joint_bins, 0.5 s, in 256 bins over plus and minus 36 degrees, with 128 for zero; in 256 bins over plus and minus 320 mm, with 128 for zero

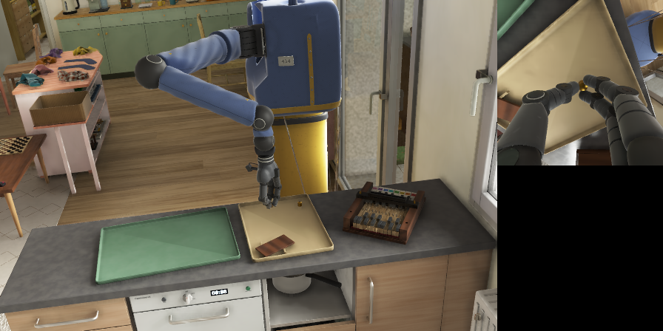R joints 97 39 -118 119 -66 -6 17, 623 -180 70, -1 2 -100, -87 50 2, 2, tips 0 -13 176, 15 15 179, -15 9 177. Torso joints 860. Base. Camera 2379 -223 1131, -89 -1 -45, 3 100 -8

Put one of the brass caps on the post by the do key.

140 126 136 134 118 141 137 0 128 128 128 128 128 128 128 128 128 128 128 128 128
